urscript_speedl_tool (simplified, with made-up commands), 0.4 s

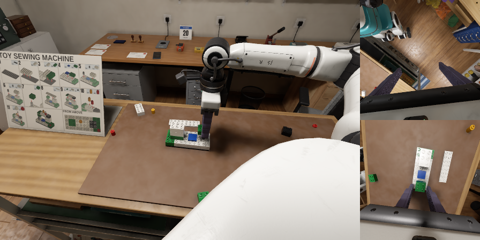R 87 422 408, 0 100 0, 13 0 99, 44. L -454 98 -147, 0 100 0, -73 0 -68, 128. Base. Head -43 43. Camera 1373, 0 68 73, 100 0 0

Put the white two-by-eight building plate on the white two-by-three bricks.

right: speedl(in_tool([0.012, 0.013, -0.059, 0.00, 0.00, 0.00]), a=5)
right: rq_move(166)
left: speedl(in_tool([0.000, 0.000, 0.000, 0.00, 0.00, 0.00]), a=5)
left: rq_move(0)
set_base([0.000, 0.000, 0.000])
set_head([0.00, 0.00])
